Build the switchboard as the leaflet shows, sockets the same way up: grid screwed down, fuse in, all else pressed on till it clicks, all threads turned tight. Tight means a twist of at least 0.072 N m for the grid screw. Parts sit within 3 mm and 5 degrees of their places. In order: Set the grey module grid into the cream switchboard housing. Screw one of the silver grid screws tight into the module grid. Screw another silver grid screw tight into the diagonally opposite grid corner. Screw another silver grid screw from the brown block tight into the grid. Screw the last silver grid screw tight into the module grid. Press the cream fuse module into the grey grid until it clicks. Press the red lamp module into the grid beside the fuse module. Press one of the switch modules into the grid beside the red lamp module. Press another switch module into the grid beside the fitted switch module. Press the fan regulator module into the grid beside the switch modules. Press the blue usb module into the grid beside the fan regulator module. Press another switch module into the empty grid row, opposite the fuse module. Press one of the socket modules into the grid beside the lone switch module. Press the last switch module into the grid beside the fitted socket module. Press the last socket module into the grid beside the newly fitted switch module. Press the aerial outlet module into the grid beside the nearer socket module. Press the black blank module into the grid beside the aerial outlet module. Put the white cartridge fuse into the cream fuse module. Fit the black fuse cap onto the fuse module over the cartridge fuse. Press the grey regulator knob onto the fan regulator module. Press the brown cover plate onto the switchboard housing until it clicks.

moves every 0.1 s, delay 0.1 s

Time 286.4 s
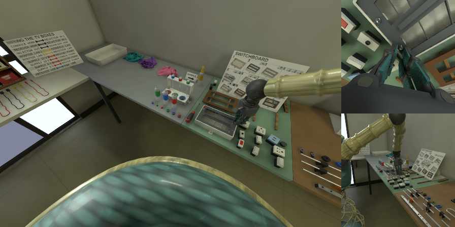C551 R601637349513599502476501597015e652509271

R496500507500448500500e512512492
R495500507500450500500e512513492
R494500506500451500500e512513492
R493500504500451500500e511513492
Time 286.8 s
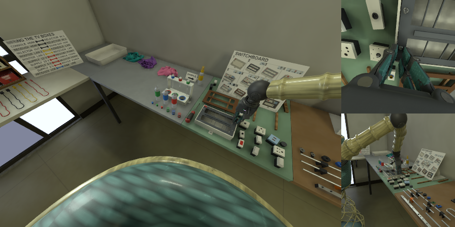C551 R598637352508599510416501553015e657514268

R492500503500452501500e511513492
R492500501500452501500e511514492
R492500500500452500500e511515493
R492500498500453500500e510515494
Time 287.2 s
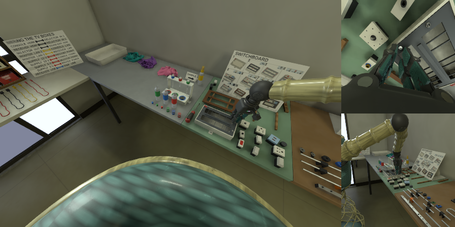C551 R595637353499599512401501484015e661520265

R492500497500453500500e511516494
R493500496500452501500
R494500496500452501500
R495500494500453500500e507514497
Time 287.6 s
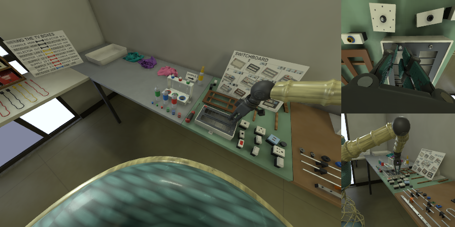C551 R592638351491599508435500424015e665526263

R496500493500453500500e507515498
R497500492500452500500e506513499
R499500493500452500500e504511501
R500500492500451500500e503511502
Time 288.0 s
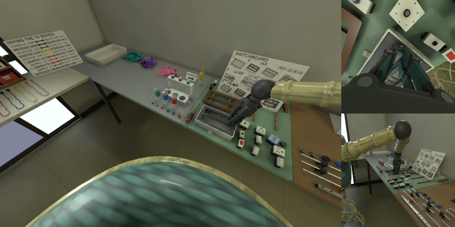C551 R591637348488599500501500400015e667531263

R501500492499450500500e503510503
R503500493499449500500e502508504
R505501494500449500500e501507504
R506500495500448500500e500505504
